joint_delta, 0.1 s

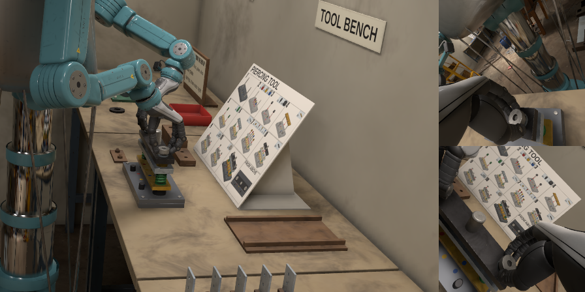R joints -16 29 -32 122 -11 -63 45, 294 -178 969, 0 1 -100, 100 2 0, 23, tips 15 28 124, 23 65 125, 6 66 125. L joints 51 9 -81 63 92 -78 -101, 327 9 971, 0 -1 -100, 85 53 0, 22, tips 15 -28 124, 24 -65 125, 7 -65 125. Torso joints 549. Base. Camera -370 -1679 1520, 46 83 -31, 89 -44 12

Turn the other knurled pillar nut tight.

R481355525477328375634485t502514497i499494498m500493497 L534402452379488382281485t502486496i499506498m500507498 B500500500
